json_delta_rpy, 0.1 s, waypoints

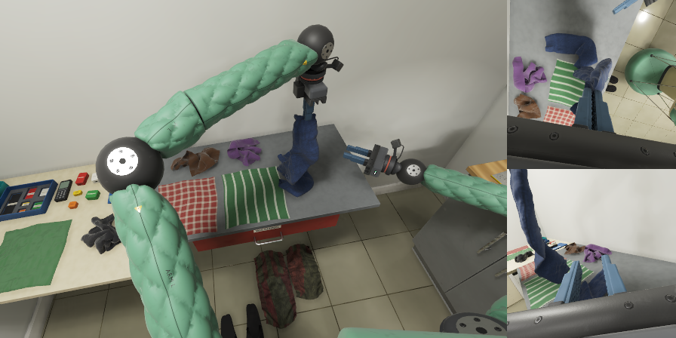R 696 -321 951, 73 69 0, 69 -73 0, 31. L 718 -153 1149, 0 0 -100, -100 3 0, 3. Base. Camera 145 148 1645, 64 -13 -75, -28 -96 -7

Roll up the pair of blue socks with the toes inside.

{"right": {"position": {"x": -0.3, "y": -0.1, "z": -0.8}}, "left": {"position": {"x": -3.4, "y": 0.1, "z": 21.4}, "rotation": {"roll": -0.2, "pitch": -0.1, "yaw": -0.6}, "grip": 0.01}, "base": {"forward": 0.0, "left": -0.1, "turn_left": 0.0}}
